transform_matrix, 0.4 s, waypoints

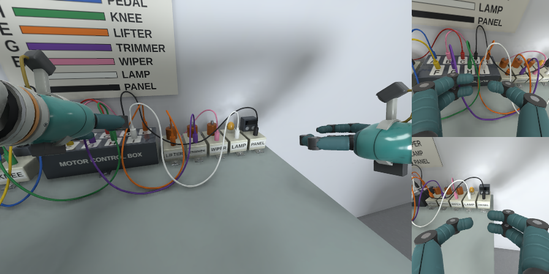R 485 -268 917, 91 28 -32, 29 -96 -2, 22, tips 0 -20 129, 12 19 130, -12 19 130. L 516 149 944, 89 -5 -44, -2 -100 7, 22, tips 0 20 130, 12 -19 131, -12 -19 131. Base. Head -7 25. Camera 199 -11 1062, 90 -11 -42, -12 -99 0
right matrix: 0.312 0.287 0.906 0.485 0.074 -0.958 0.278 -0.268 0.947 -0.020 -0.320 0.917; gripper: 0.022; thumb: 0.000 -0.020 0.129; index: 0.012 0.019 0.130; middle: -0.012 0.019 0.130
left matrix: 0.447 -0.015 0.894 0.516 0.057 -0.997 -0.046 0.149 0.893 0.071 -0.445 0.944; gripper: 0.022; thumb: 0.000 0.020 0.130; index: 0.012 -0.019 0.131; middle: -0.012 -0.019 0.131
base: 0.000 0.000 0.000
head: -0.122 0.436

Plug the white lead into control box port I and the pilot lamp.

right matrix: 0.379 0.350 0.857 0.457 0.082 -0.935 0.345 -0.322 0.922 -0.060 -0.383 0.932; thumb: 0.000 -0.021 0.129
left matrix: 0.675 -0.063 0.735 0.479 0.053 -0.990 -0.133 0.171 0.736 0.129 -0.665 0.941; middle: -0.012 -0.020 0.131
base: 0.000 0.000 -0.001
head: -0.120 0.436
